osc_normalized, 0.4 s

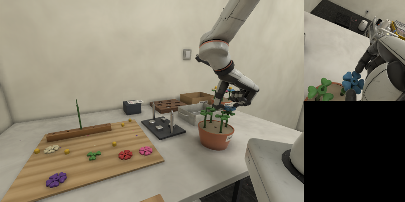R 206 -351 164, 6 -16 -99, -84 -54 4, 27, tips 24 33 155, 24 98 157, 9 64 89, -14 61 79, -31 60 72. Base. Camera 290 298 365, 37 -89 -27, -92 -38 -1

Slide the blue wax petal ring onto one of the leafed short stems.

[-0.001, 0.002, -0.052, 0.000, 0.000, 0.000, 0.62, -0.003, -0.069, 0.019, -0.006, 0.068, 0.024, 0.000, 0.000, 0.000, 0.000, 0.000, 0.000, 0.000, 0.000, 0.000, 0.000, 0.000, 0.000]
